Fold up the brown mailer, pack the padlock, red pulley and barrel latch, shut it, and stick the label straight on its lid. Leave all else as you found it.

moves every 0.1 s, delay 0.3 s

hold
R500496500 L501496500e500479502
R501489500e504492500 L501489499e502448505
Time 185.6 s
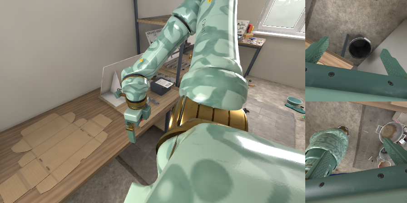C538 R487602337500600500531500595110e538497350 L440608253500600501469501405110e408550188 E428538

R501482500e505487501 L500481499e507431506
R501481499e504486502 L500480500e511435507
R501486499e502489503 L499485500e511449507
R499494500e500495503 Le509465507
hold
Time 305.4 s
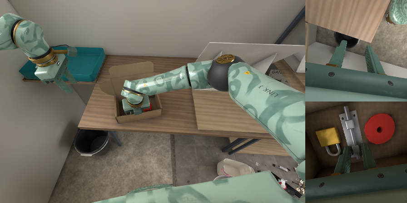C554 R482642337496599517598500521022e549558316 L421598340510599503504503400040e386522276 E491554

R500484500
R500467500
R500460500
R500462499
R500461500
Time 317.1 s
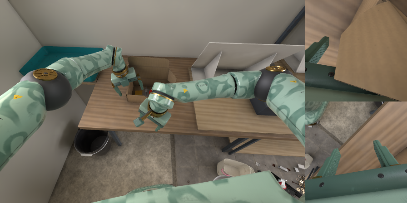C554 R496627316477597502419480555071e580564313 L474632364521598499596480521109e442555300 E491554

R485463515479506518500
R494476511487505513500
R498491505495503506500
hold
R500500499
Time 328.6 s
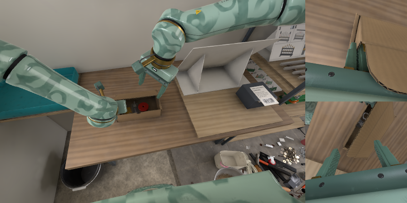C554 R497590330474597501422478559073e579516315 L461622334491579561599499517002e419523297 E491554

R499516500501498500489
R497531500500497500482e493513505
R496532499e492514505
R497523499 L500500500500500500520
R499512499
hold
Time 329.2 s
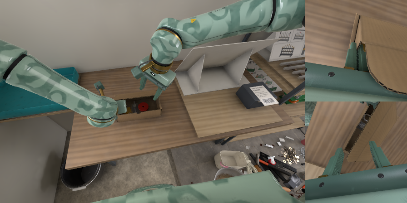C554 R496597331474597500421479558055e577519317 L460622334491579561599499517002e419523297 E491554

hold
L500498499
L501489492
L500479484500500500496
L487479482e494473492
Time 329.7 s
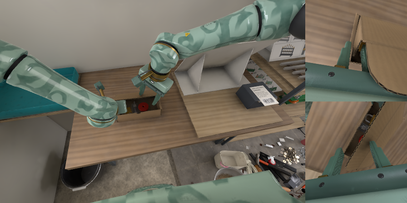C554 R496603331474596500421478557056e576523318 L460622334491579561599499517022e419524297 E491554

R500502497500500500503 L472485488497500499518e486470486
R501511491 L468492501490500496500e465481480
R503521483 L473495515484500492539e453494476
R504526481 L480495523481501490500e461500479
R504528483 L486494526480502490521e476505487
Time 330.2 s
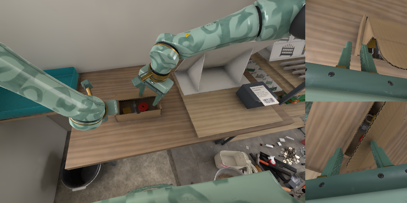C554 R496604330473596501421478558059e576523318 L453614328491581558599499516034e416513294 E491554

R504530486 L489493529480502489500e485511494
R503531488 L489493529479501488500e488523499
R502531485503500497500 L492494520484501490500e492524502
R499531478507500494500 L497497507492502495500
R498522479507500495500
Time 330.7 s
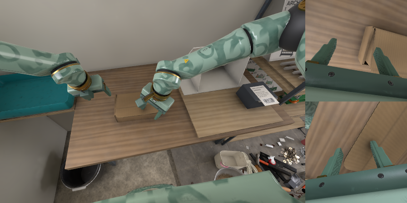C554 R497619322473596501421478558059e575530319 L444611342508596527598487517079e399514285 E491554

hold
hold
hold
R500501499
L500500499500500500511
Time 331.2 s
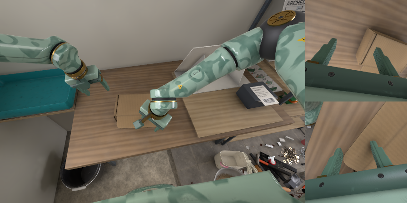C554 R497629315479597509420477556059e568536320 L442609345515598516597482517079e397520286 E491554

L517503503498502502500e511508509
L542508508495504504511e535515525
L560512512494506506500
L565513513494507507509
L562512513494507507500
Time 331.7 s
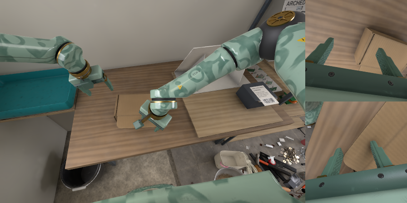C554 R497629315479597509420477556059e568536320 L447611346513598514598484516101e399521287 E491554

R501501499 L557513512494507506500
L541518508496505504500
L521525504
L505525501
L499519500
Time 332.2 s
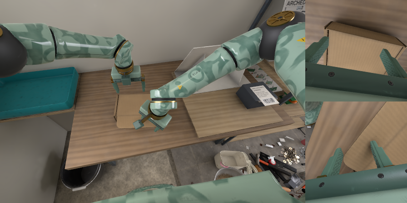C554 R497629314479597509420477556059e568536320 L479618353503600501600497505110e433531301 E491554

R497503497500504499500 L499511500
R493506494500511499500 L500505500500500500500
R492508492499512499500
R496510494
R499511497
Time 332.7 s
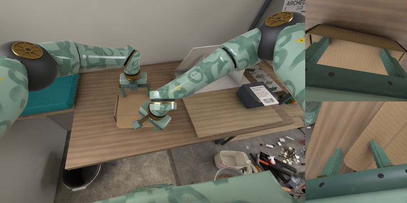C554 R496630314479597511423477560059e567536320 L481628354501600500600499504110e441541302 E491554

R500511498
R500511499
R500512499
R500511499
R500510499
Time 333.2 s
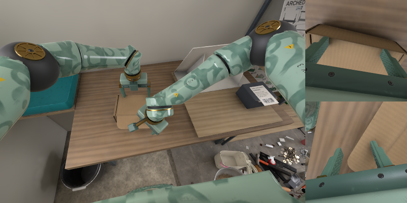C554 R495632313480597514429476566059e565540320 L481628354501600500600499504110e442541302 E491554

R501502494e496498500
R501491485496499498512e497489501
R492480487490500501500 L499496502
R477471501480500507514 L499486506
R469467511475501512500 L497482516499500493500
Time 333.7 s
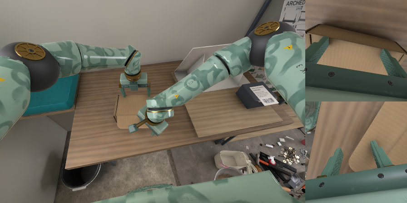C554 R495632312479597513429476566061e565541320 L482628354501600500600499504110e442541302 E491554

R469467514475502515500 L493487525496500484500
R475466516477503517525 L491502524495499482500
R483463518480505521500 L494521512497499489500
R492467516485506519500 L500529499
R499482509493503511500 L502523492
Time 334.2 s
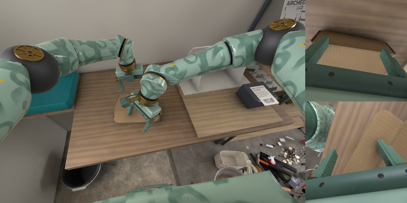C554 R483617313463591479433489573099e569540320 L479622361516599496599485505110e442543301 E491554

R499494503498501504500 L501513491
L499505495
hold
hold
hold
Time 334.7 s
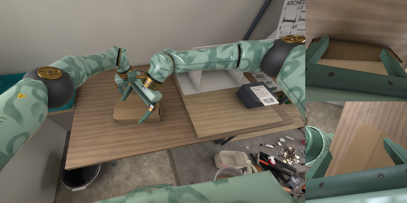C554 R480606318444576467439489579110e578547317 L479633360521598494598479505110e445554300 E491554

R499507500499500500500 L499500497500501500500
R499514502497500500500 L498501495
R499516503496500500500 L499501496
R499515504497501500500
R499511506 L500499499
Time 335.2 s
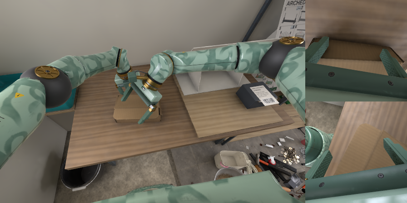C554 R480609319444576466439490579110e578548317 L479633360521598494598479505110e443553300 E491554

R499508508
R500509505503500500500
R500512501506500500500
R500505501509500500500
R500496504511500501500
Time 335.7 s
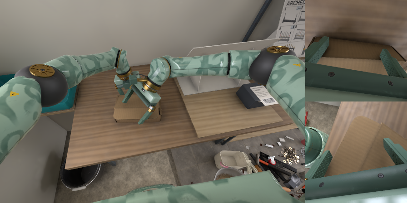C554 R479615322443574464440493579110e575553317 L478633359521598494598479505110e441552300 E491554

R500493506512500501500
R500495507513500500500
R500500508513499500500
R500506509513499500500 L501500498500501500500
R500508511512499501500
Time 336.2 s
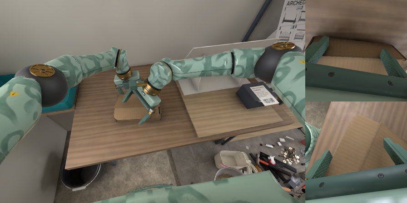C554 R479616323443579477440479577110e577551317 L478633360521598495598479505110e441552300 E491554

R500506512512499501495
R500501515513499501500
R500496516514499500489
R502498514512500498500
R503503512510501496490
